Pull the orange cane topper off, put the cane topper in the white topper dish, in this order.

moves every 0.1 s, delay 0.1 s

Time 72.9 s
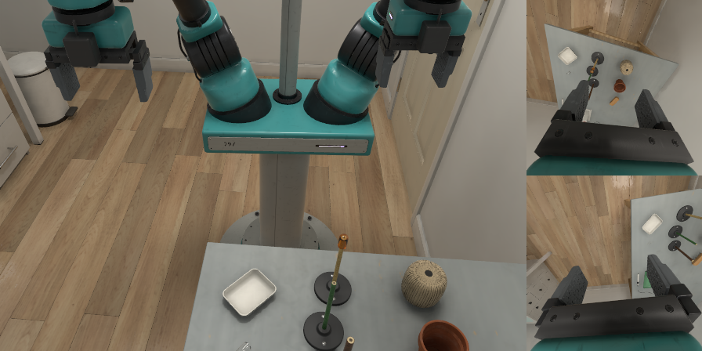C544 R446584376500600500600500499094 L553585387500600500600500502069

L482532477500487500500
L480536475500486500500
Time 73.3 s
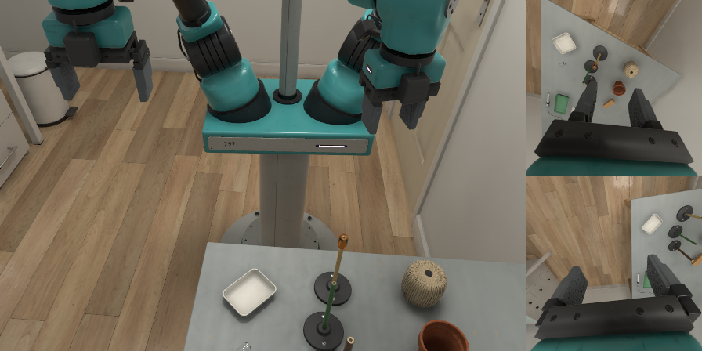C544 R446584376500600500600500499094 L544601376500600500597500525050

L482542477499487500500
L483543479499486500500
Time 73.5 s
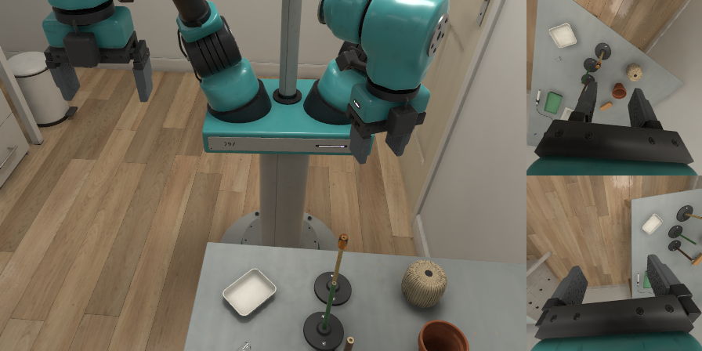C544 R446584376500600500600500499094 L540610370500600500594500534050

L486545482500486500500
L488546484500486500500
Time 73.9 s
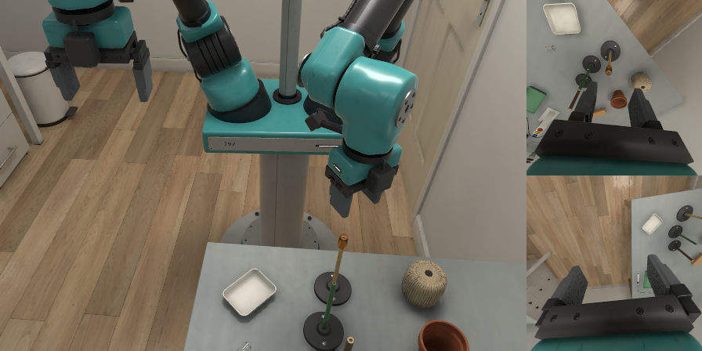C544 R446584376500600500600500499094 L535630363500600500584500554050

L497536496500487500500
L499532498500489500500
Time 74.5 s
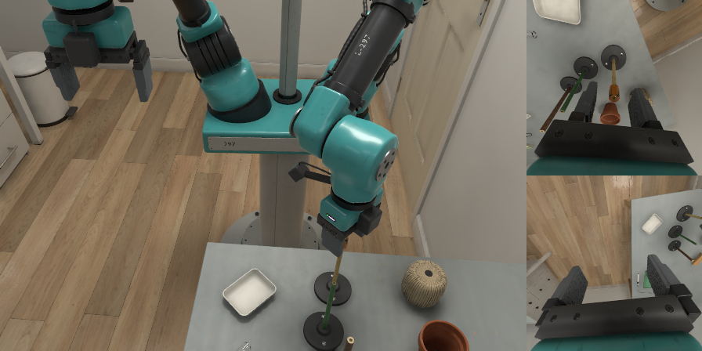C544 R446584376500600500600500499094 L534648362500600500573499568050

L500505500
L500502500
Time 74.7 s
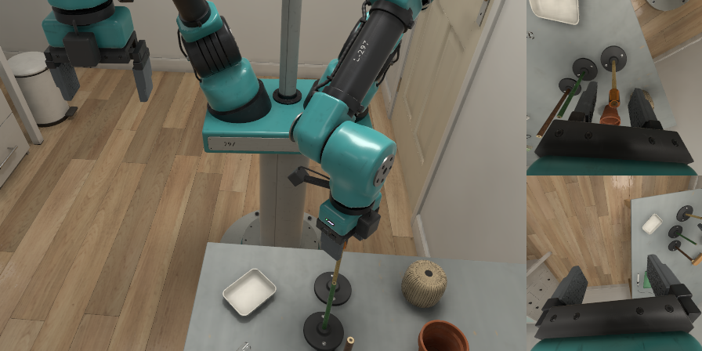C544 R446584376500600500600500499094 L534649362500600500574499568050

hold
hold
L500499500500500500460
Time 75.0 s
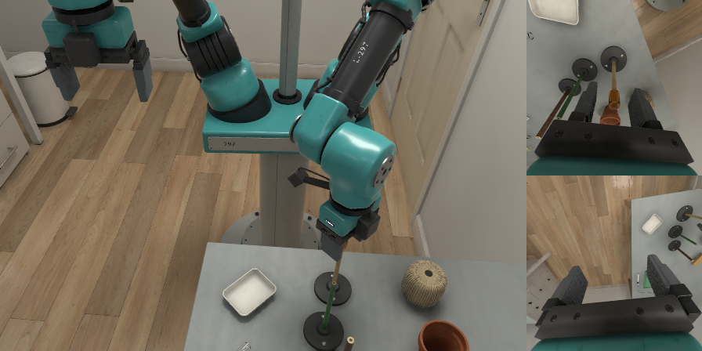C544 R446584376500600500600500499094 L534650362500600500574500568050

L500500500500500500460
L500500500500500500460
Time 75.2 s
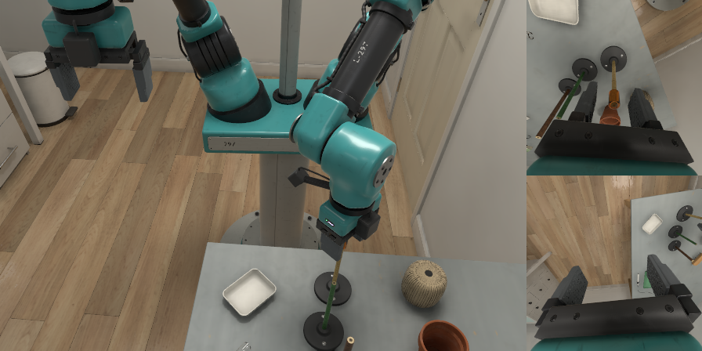C544 R446584376500600500600500499094 L534649362500600500574499568046

L500500500500500500460
L500500500500500500467
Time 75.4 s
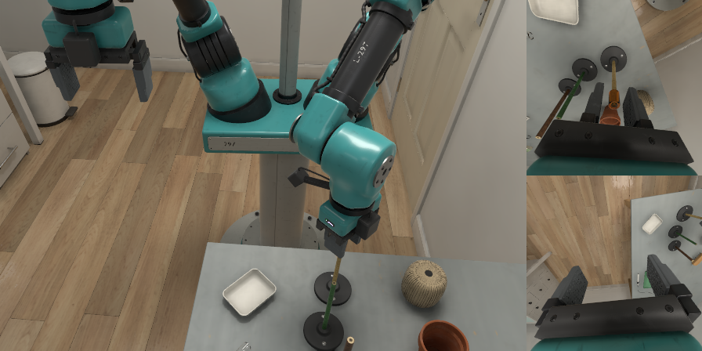C544 R446584376500600500600500499094 L534649362500600500574499568024

hold
hold
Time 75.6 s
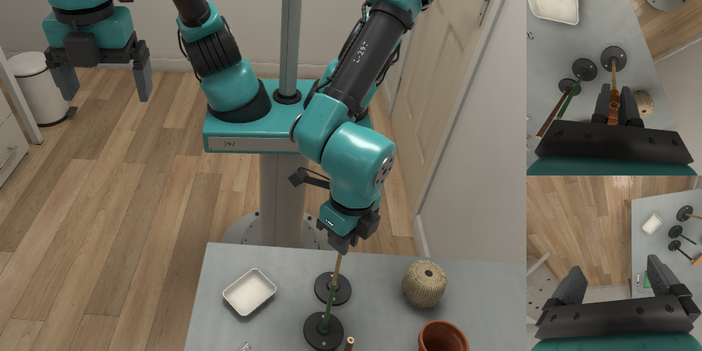C544 R446584376500600500600500499094 L534649362500600500574499568015

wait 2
L500498500
L500495500
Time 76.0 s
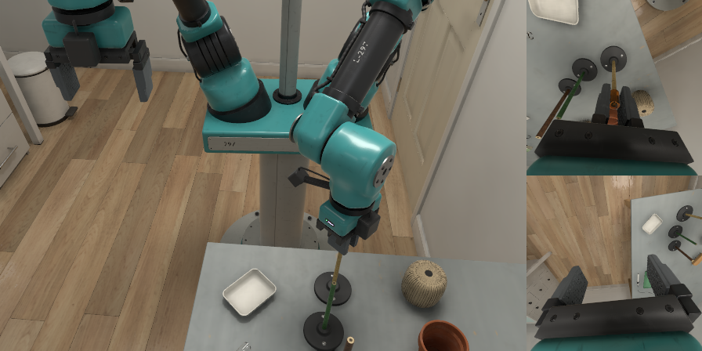C544 R446584376500600500600500499094 L534649362500600500574499568015

L500490500
L500485500
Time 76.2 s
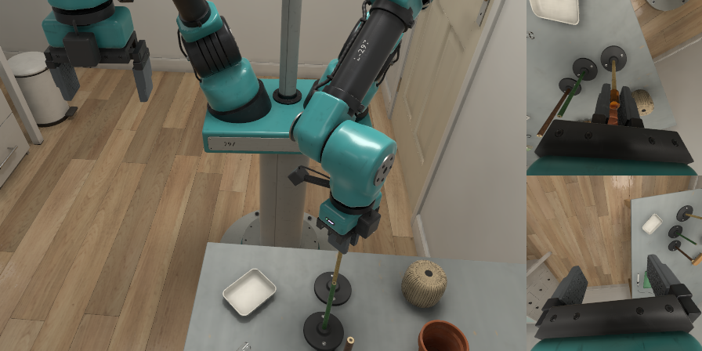C544 R446584376500600500600500499094 L534648362500600500574500568015

L500481500
L500480500
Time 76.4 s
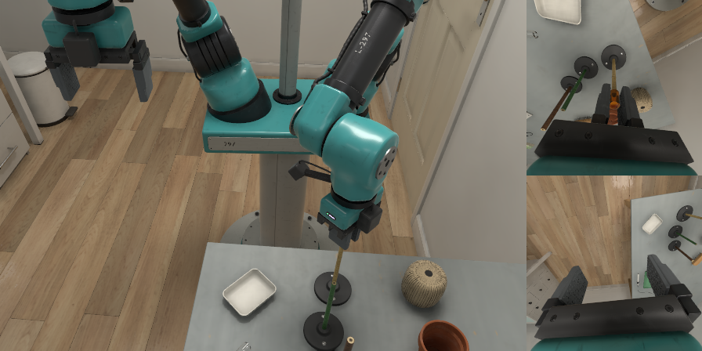C544 R446584376500600500600500499094 L534645362500600500574500568015

L500482500
L500485500
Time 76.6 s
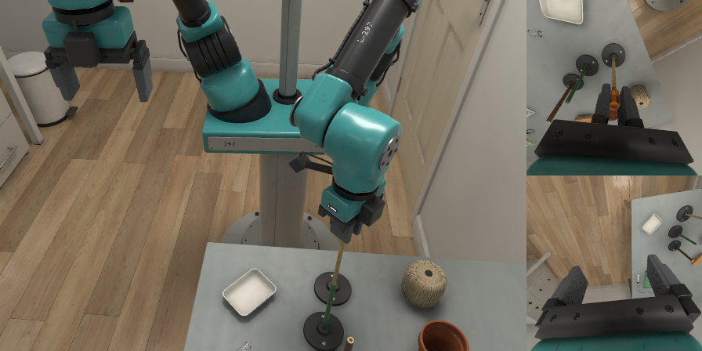C544 R446584376500600500600500499094 L534639362500600500574500568015

L500491500
hold
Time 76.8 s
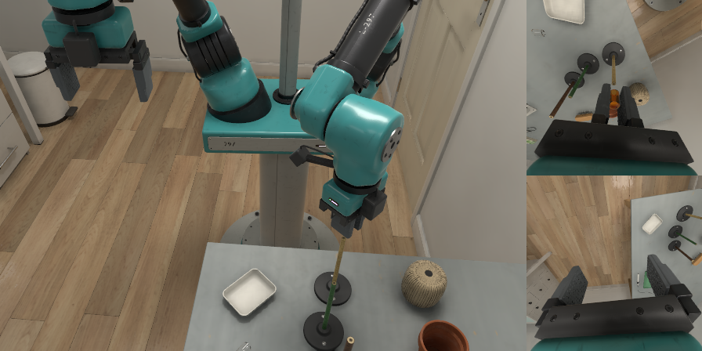C544 R446584376500600500600500499094 L534637362500600500574500568015

hold
L499500500
L493500499
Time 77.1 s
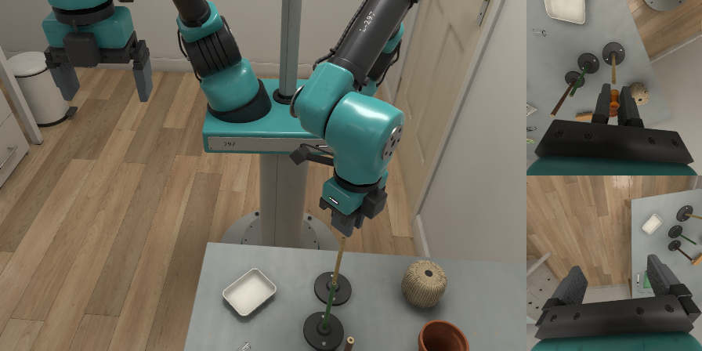C544 R446584376500600500600500499094 L534637362500600500574499568015

L484502498
L471506497
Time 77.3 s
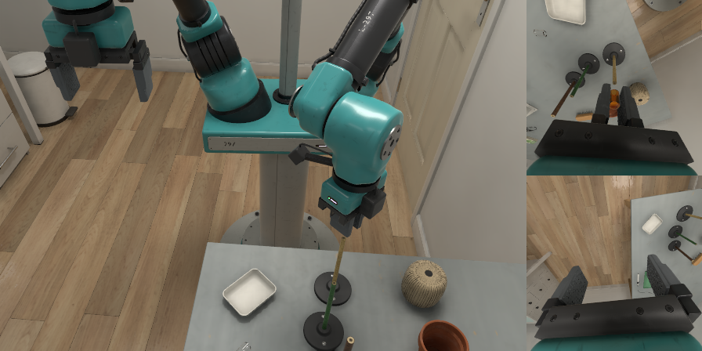C544 R446584376500600500600500499094 L532637362500600500574500568015

L461510497
L455517497499500501500
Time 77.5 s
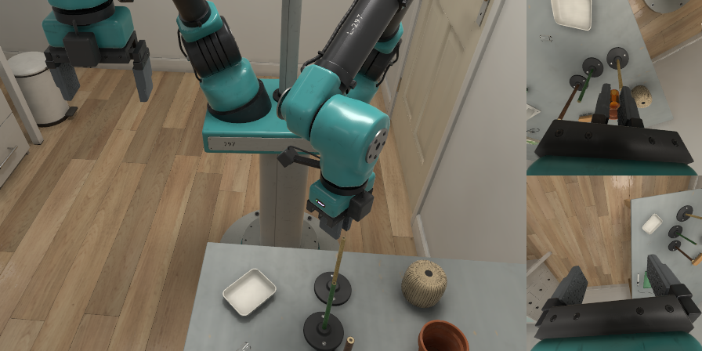C544 R446584376500600500600500499094 L524639361500600501574499568015

L455524496
L456531496
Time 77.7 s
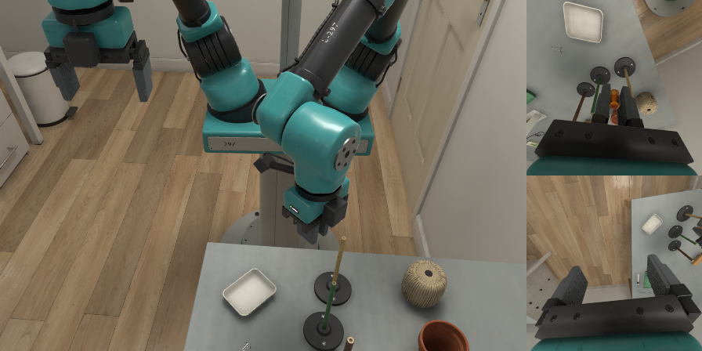C544 R446584376500600500600500499094 L517641361500600500574500568015

L460536497
L467539498
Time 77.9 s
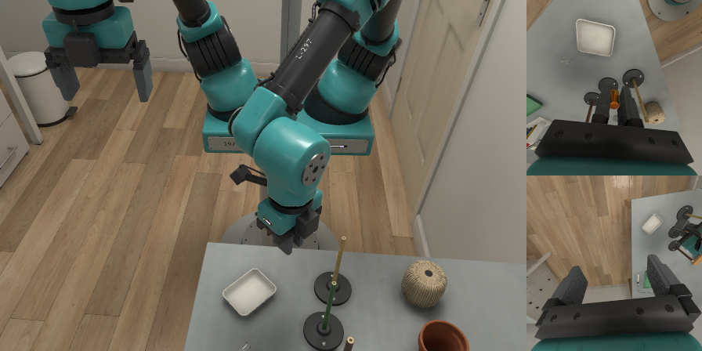C544 R446584376500600500600500499094 L507648359500600500574500568015

L473540498
L480538498
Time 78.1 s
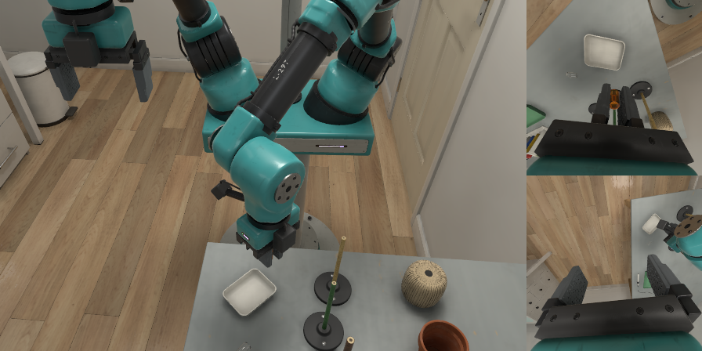C544 R446584376500600500600500499094 L498659359500600500573500568015

L487534499
L492529499
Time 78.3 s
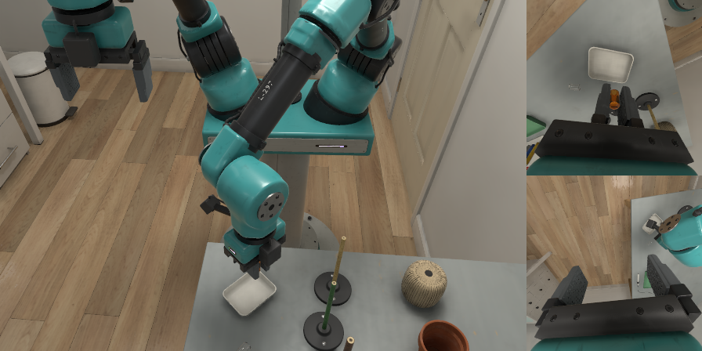C544 R446584376500600500600500499094 L495665358500600500574500568015

L496523500
L499516500
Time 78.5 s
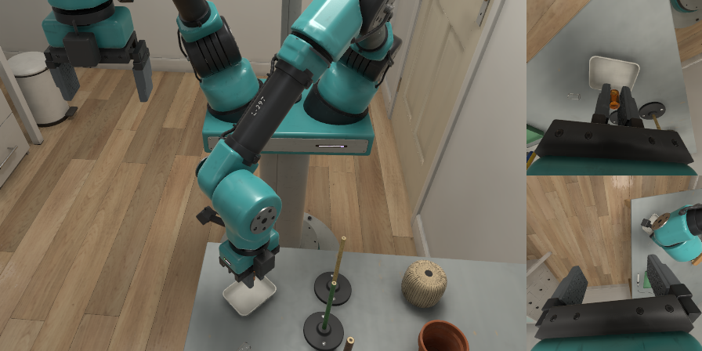C544 R446584376500600500600500499094 L493673358500600500574500568015

L499510500
L500504500
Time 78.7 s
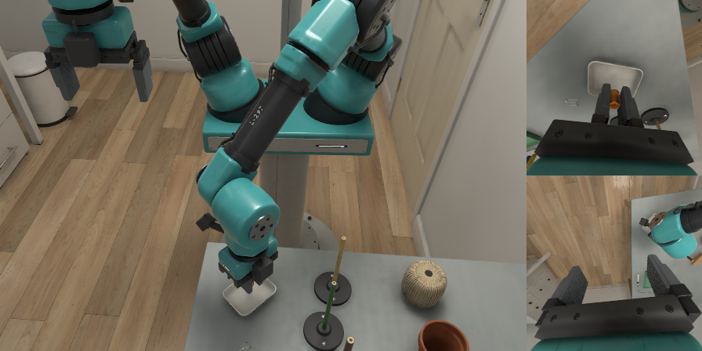C544 R446584376500600500600500499094 L493675358500600500573501568015

hold
L500500500
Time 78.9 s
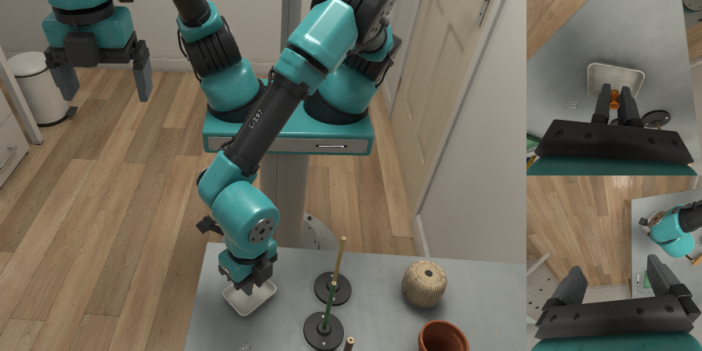C544 R446584376500600500600500499094 L493676358500600500573501568015

hold
L500501500
L500505500500499500500
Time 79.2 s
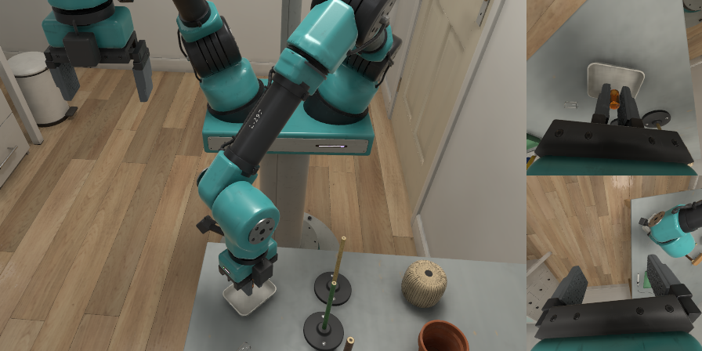C544 R446584376500600500600500499094 L493677358499600500573501568015

L500510500
L500513500
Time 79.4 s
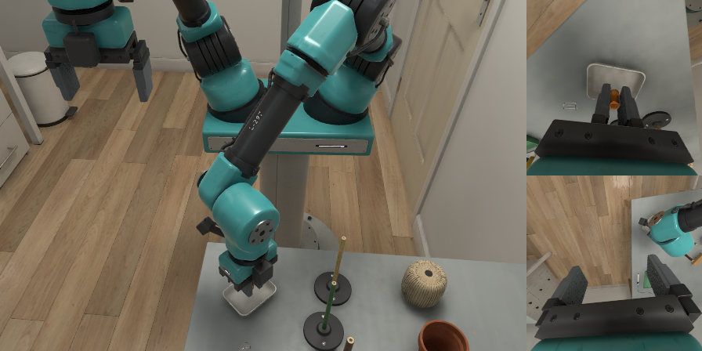C544 R446584376500600500600500499094 L493679358500600500573500568015

L500513500
L500510500500500499500
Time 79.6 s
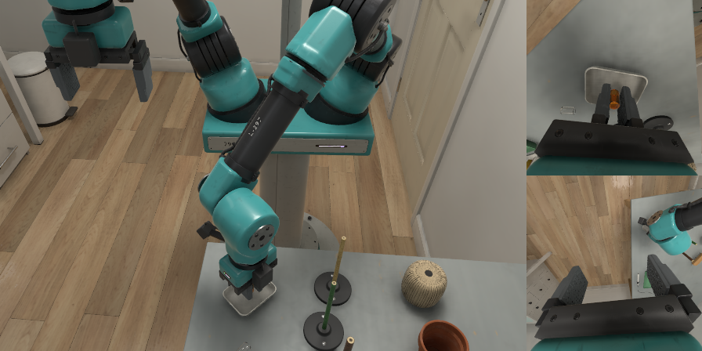C544 R446584376500600500600500499094 L493681358500600500573500568015

L500508500
L500506500
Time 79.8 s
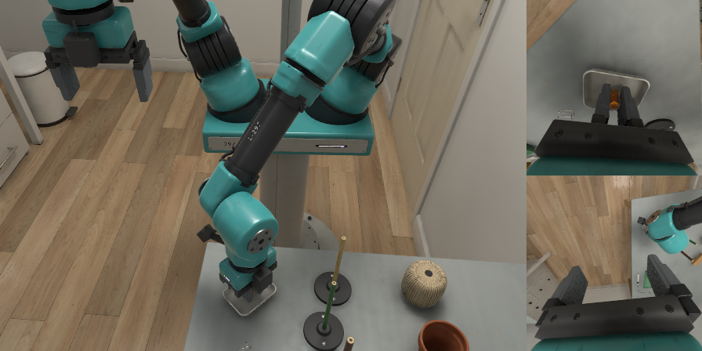C544 R446584376500600500600500499094 L493683358500600500573500568015

L501504500
hold
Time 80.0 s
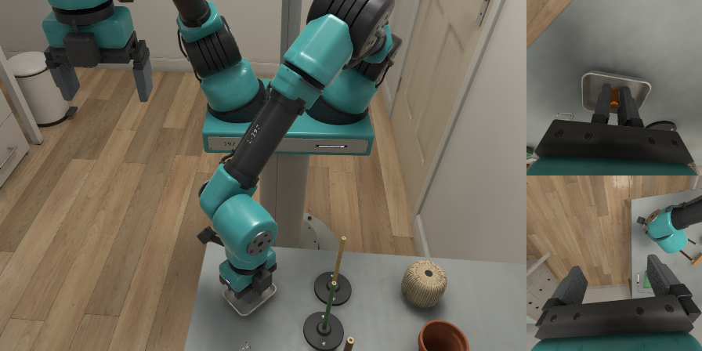C544 R446584376500600500600500499094 L493684358500600500573500568015

hold
hold
L500501500
L500502500
L500500500
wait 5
L500500500500500500525
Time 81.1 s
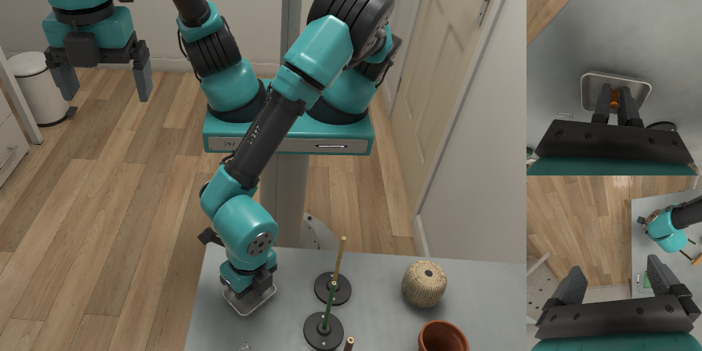C544 R446584376500600500600500499094 L493684358500600500573500568015

L500499500
hold
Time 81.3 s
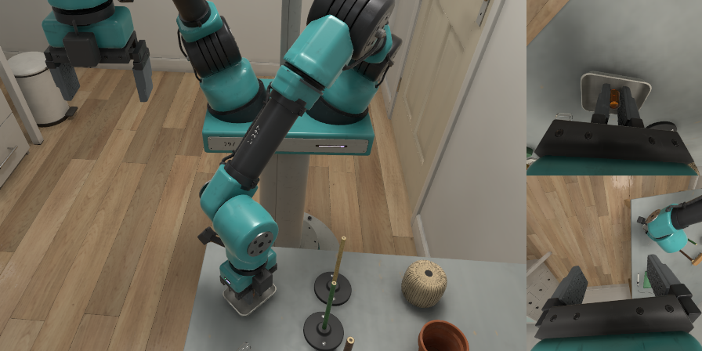C544 R446584376500600500600500499094 L493684358500600500573500568025

L500498500
L500495500
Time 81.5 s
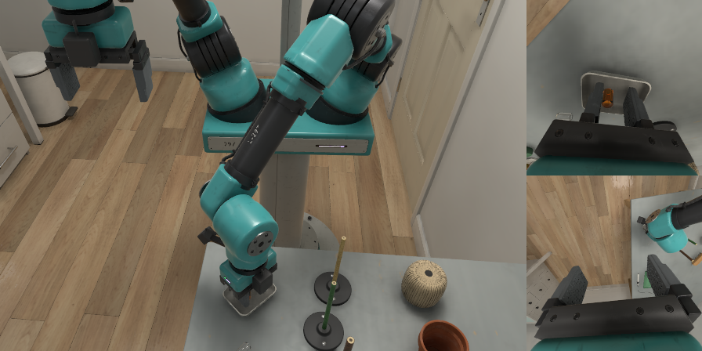C544 R446584376500600500600500499094 L493684358500600500573500568040

L500489500
L499480500
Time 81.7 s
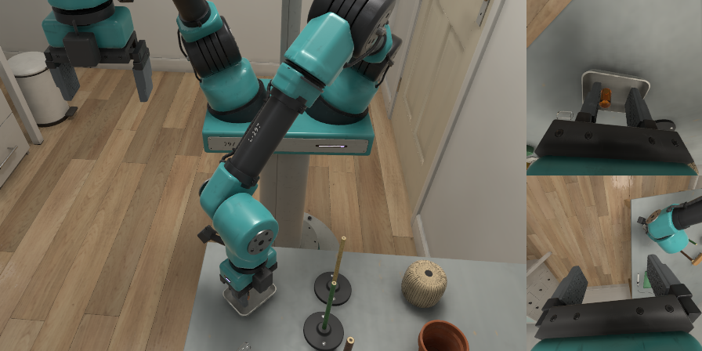C544 R446584376500600500600500499094 L493683358500600500573500568040

L500471500
L500462499
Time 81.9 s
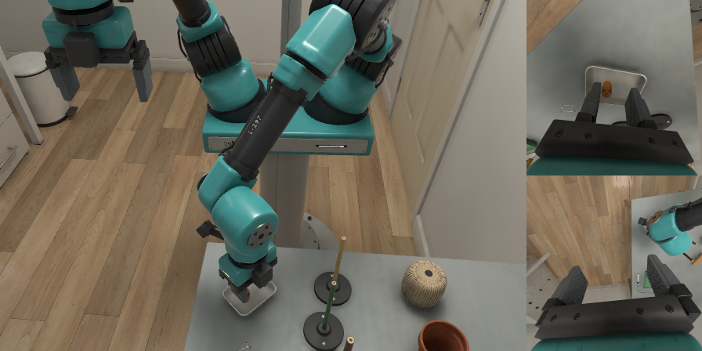C544 R446584376500600500600500499094 L493678358500600500573500568040

L500457499
L500458500
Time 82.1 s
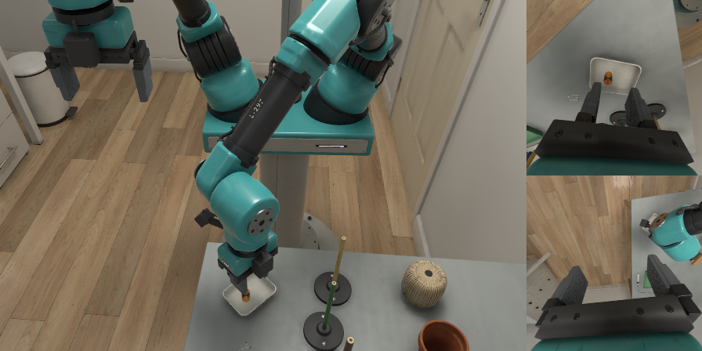C544 R446584376500600500600500499094 L493669358500600500573500568040

L500465500
L499475500
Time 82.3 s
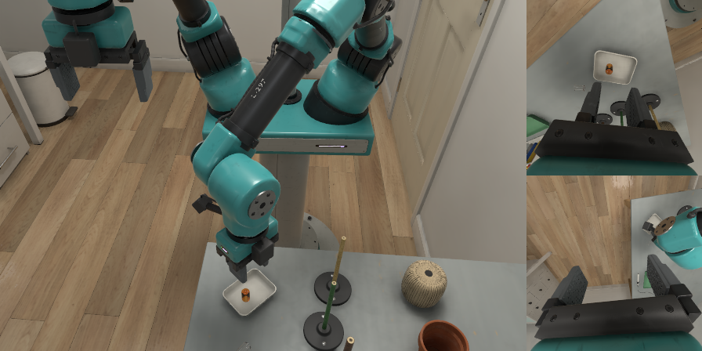C544 R446584376500600500600500499094 L493660358500600500573500568040

L500484500
L500494500
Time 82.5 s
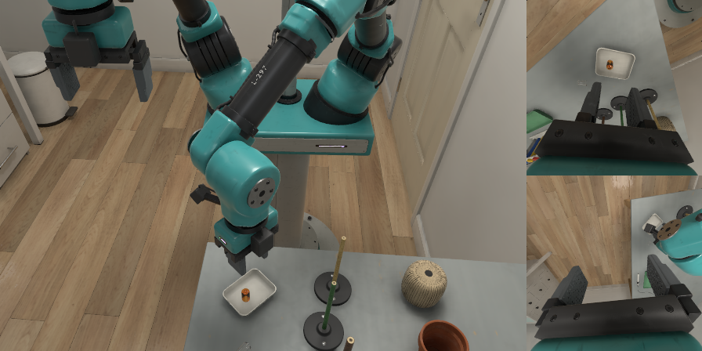C544 R446584376500600500600500499094 L493655358500600500573500568040

L500498500
hold
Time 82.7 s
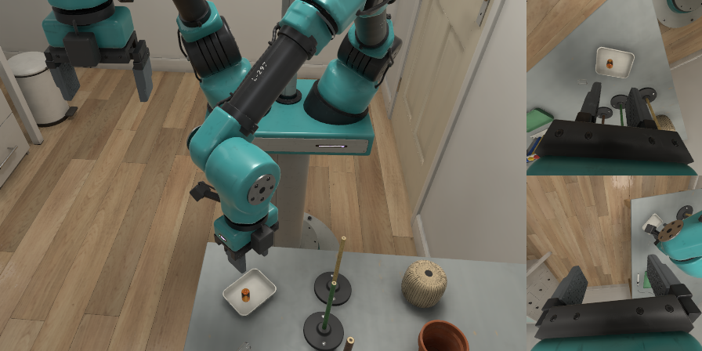C544 R446584376500600500600500499094 L493654358500600500573500568040

hold
hold
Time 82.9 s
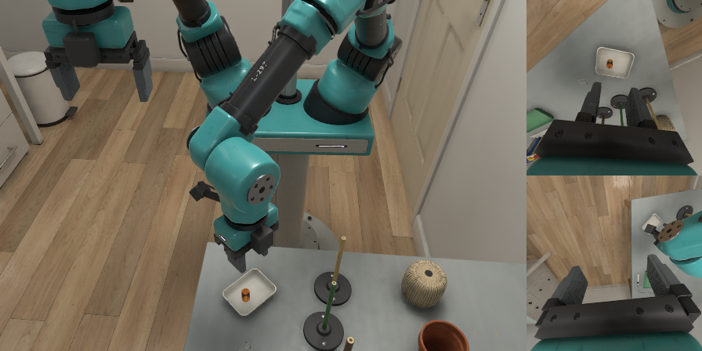C544 R446584376500600500600500499094 L493654358500600500573500568040

hold
hold
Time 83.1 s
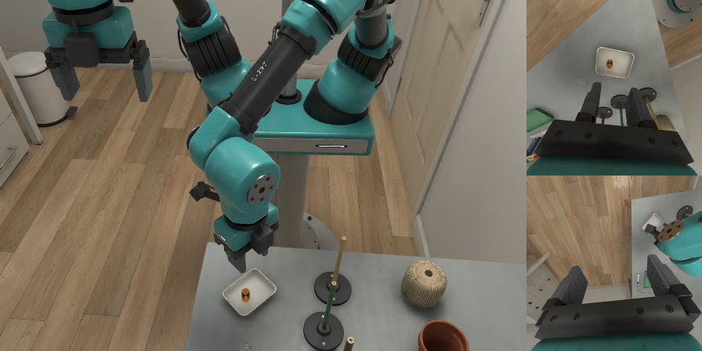C544 R446584376500600500600500499094 L493654358500600500573500568040

hold
hold
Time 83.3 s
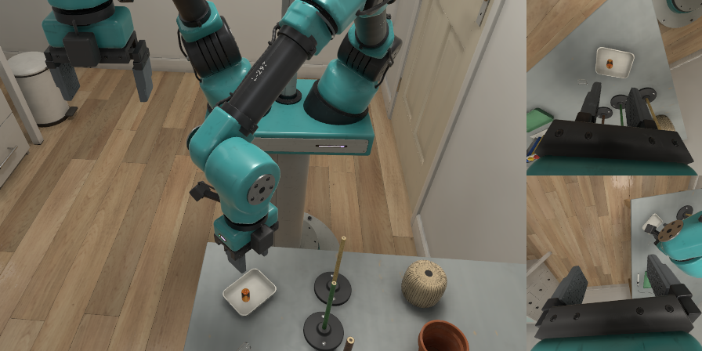C544 R446584376500600500600500499094 L493654358500600500573500568040

done
